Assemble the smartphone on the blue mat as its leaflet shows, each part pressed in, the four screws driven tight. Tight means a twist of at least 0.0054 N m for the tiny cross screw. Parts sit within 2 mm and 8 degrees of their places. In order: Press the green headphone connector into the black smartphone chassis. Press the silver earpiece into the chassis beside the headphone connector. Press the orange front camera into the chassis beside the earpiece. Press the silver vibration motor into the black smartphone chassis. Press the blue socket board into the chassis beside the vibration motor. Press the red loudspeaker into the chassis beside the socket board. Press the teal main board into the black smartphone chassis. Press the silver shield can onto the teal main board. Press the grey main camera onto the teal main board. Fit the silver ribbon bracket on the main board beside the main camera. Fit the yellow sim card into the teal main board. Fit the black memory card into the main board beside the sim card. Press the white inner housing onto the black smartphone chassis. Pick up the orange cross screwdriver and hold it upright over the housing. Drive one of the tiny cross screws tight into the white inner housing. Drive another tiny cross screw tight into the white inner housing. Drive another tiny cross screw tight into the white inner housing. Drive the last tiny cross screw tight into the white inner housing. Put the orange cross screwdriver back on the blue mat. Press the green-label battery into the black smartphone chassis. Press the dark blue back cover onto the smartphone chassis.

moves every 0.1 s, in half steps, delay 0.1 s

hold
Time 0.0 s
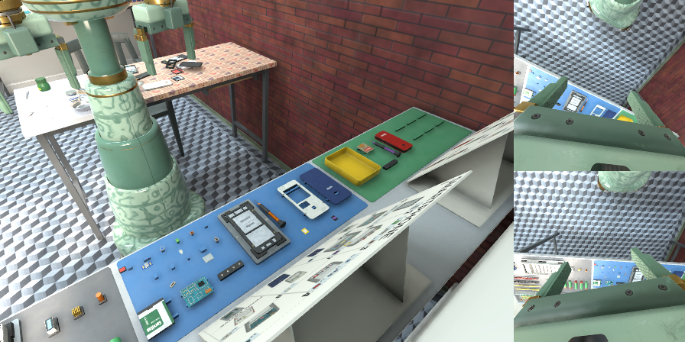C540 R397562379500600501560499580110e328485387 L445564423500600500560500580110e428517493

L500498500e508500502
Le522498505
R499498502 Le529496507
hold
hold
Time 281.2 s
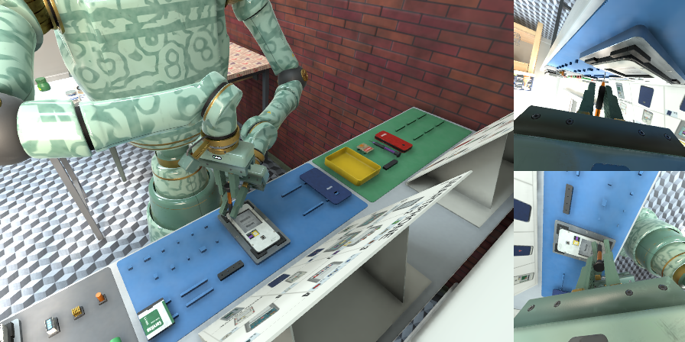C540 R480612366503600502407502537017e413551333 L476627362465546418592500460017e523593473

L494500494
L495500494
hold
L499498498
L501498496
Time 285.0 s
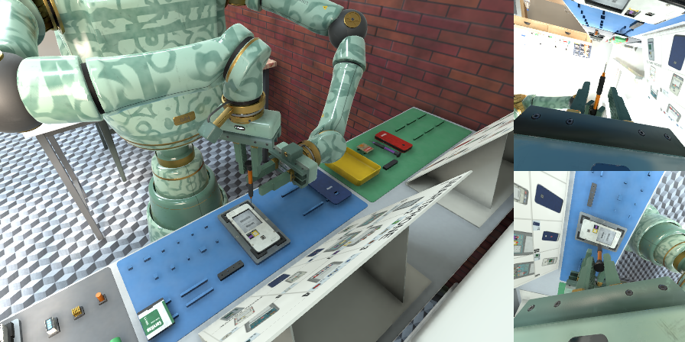C540 R492593361504600504407502537017e422539334 L492605363420505441559500420034e551551445

hold
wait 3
L490500493
L481500486
L479500485
L485500487
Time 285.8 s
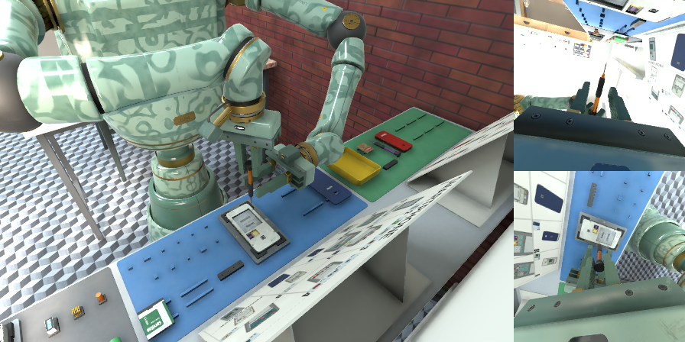C540 R492593361504600504407502537017e422539334 L490605361420504441560500420034e551551444

L492500493
hold
hold
L500498500500500500466
hold
hold
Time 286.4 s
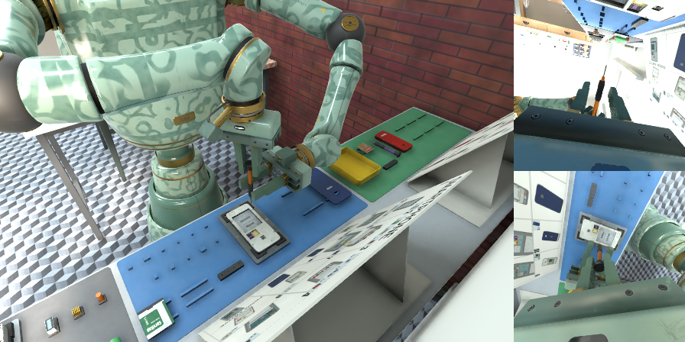C540 R492593361504600504407502537017e422539334 L489605360420505441560500420026e550552442

hold
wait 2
R499498502500500500523
hold
hold
R498500499
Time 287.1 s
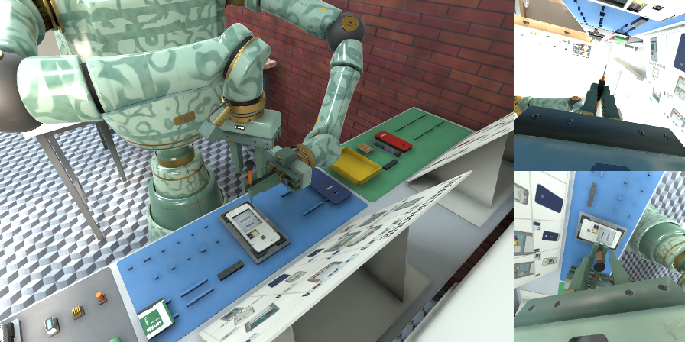C540 R492593362504600504407502537040e422539334 L489605360420505441559500420009e550552442

hold
hold
R499492502
R499482502
R500468500
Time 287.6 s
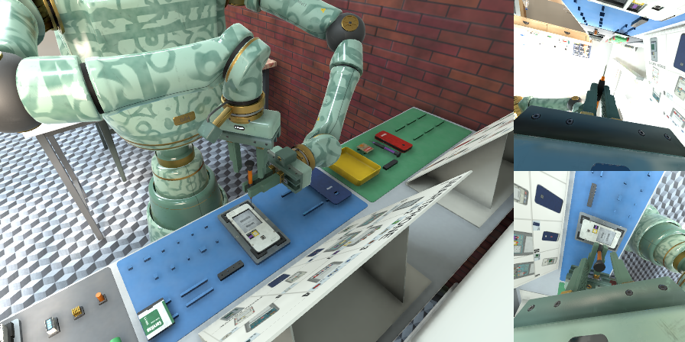C540 R492593361504600504407502537040e421538334 L489605360420505441559500420009e550552442

R500456500
R500462500
R499482502
hold
hold
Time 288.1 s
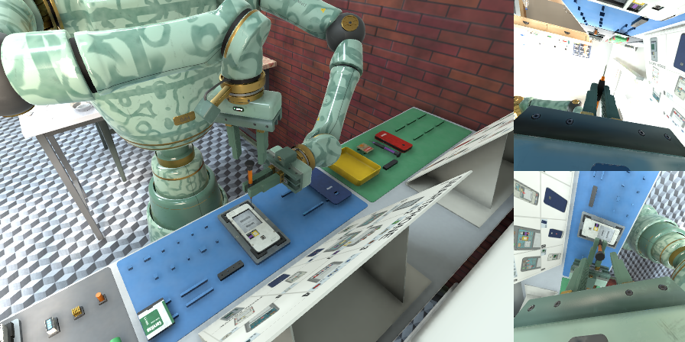C540 R492585361504600504407502537040e422533333 L489605360420505441559500420009e550552442

R479496487 L517498514
R459496471 L534500527502498499500
R443502455 L538508533513490498500
R435512445502504501517 L532516531528480498500
R444520449501526502500 L523518520541468496500e524466543
